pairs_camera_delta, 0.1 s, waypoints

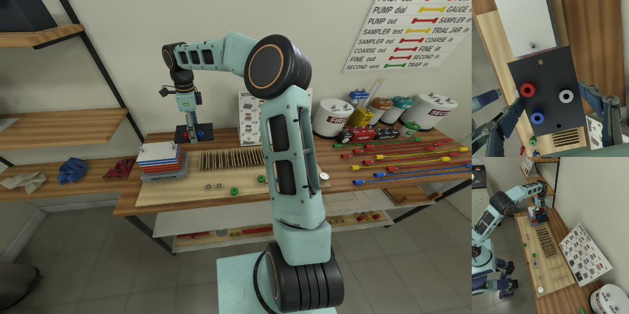R -178 -111 676, -2 68 73, -15 -73 67, 109. Base. Camera 639, 0 -69 -73

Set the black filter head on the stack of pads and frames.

position x=+0 y=-1 z=+0 rotation rx=+0.0 ry=+0.5 rz=+0.1 grip=-9 | base forward=-4 left=+46 turn_left=+0.0
